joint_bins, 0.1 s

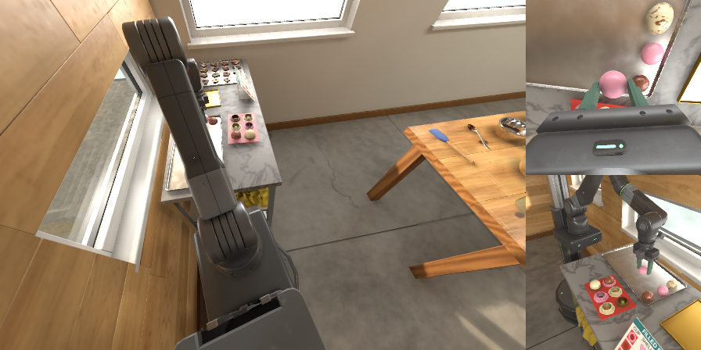R joints -3 57 57 1 66 -87, 705 -30 101, 0 1 -100, 100 0 0, 50. Torso joints 462. Base. Camera -101 -26 692, 52 -21 -83, -37 -93 0

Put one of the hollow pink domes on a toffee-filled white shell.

135 126 131 128 125 113 111 128 128 128 128
